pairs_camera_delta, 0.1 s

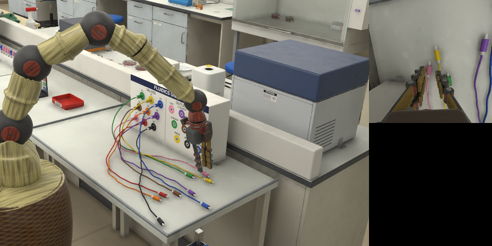R 71 159 1760, 12 85 52, -73 43 -53, 25. Base. Camera 889, 4 -92 -39

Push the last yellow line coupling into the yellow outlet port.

position x=-1 y=-4 z=-2 rotation rx=+0.0 ry=+0.0 rz=+0.1 | base forward=+0 left=+0 turn_left=+0.0
